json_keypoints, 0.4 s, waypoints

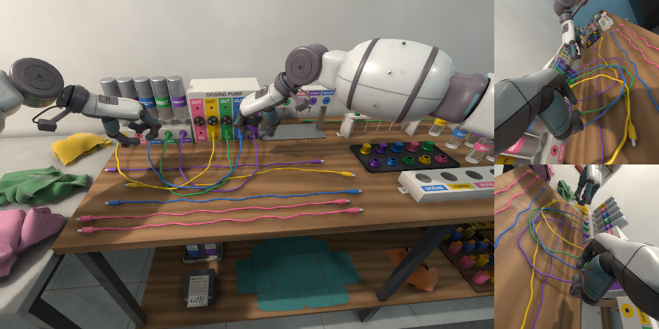R 858 -84 894, 24 -6 -97, 29 96 1, 4, tips 25 41 133, 27 76 135, 8 54 93. L 836 243 901, 25 -15 -96, -30 93 -22, 4, tips 24 -40 133, 27 -76 135, 9 -54 92. Base. Head -5 38. Camera 261 -7 1249, 78 -6 -62, -8 -100 0
{"right": {"points": [828.4, -77.3, 1009.8, 854.2, -95.9, 893.4, 861.2, -72.7, 893.8], "thumb": [24.7, 40.7, 132.7], "index": [26.6, 76.4, 135.1], "middle": [8.5, 54.2, 92.9]}, "left": {"points": [806.3, 260.8, 1015.5, 832.6, 254.2, 898.0, 839.9, 231.5, 903.5], "thumb": [24.0, -40.4, 133.2], "index": [26.5, -76.4, 135.2], "middle": [8.8, -54.1, 92.4]}, "base": [0.0, 0.0, 0.000], "head": [-0.080, 0.666]}

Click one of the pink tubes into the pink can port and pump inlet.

{"right": {"points": [750.1, -170.0, 1026.6, 759.2, -187.7, 907.6, 776.2, -170.4, 908.8], "thumb": [24.8, 40.4, 132.7], "index": [26.2, 76.1, 135.5], "middle": [8.5, 54.1, 92.8]}, "left": {"points": [729.6, 295.9, 1029.4, 742.1, 296.8, 909.4, 760.0, 280.1, 913.7], "thumb": [23.9, -40.0, 133.2], "index": [26.5, -76.5, 135.1], "middle": [8.8, -54.1, 92.5]}, "base": [0.1, 0.0, 0.000], "head": [-0.079, 0.666]}
